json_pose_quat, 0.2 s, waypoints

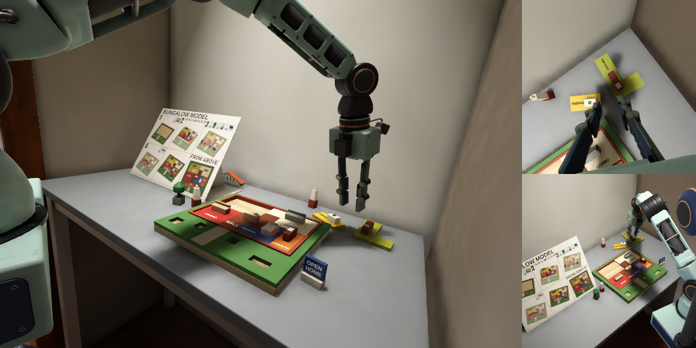R 672 -94 97, 25 -4 -97, -9 -100 1, 34. Base. Camera 109 -352 283, 66 71 -24, 74 -66 10
{"arm": {"position": [0.672, -0.094, 0.097], "rotation": [0.013, 0.991, -0.046, 0.128], "gripper": 0.034}, "base": [0.000, 0.000, 0.000]}

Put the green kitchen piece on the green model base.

{"arm": {"position": [0.696, -0.113, 0.089], "rotation": [0.004, 0.993, 0.028, 0.119]}}
